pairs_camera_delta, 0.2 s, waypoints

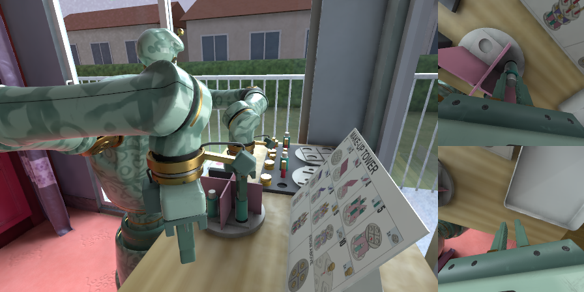R -47 146 335, 3 93 37, 26 35 -90, 17. L 61 131 639, 4 93 36, 15 35 -92, 20. Base. Camera 469, -4 -93 -37

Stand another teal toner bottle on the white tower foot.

R: position x=+0 y=+1 z=+0 rotation rx=-0.4 ry=+0.2 rz=-0.5 | L: position x=+0 y=+11 z=+4 rotation rx=+0.2 ry=-0.5 rz=+0.0 grip=-2 | base forward=+0 left=+0 turn_left=+0.0
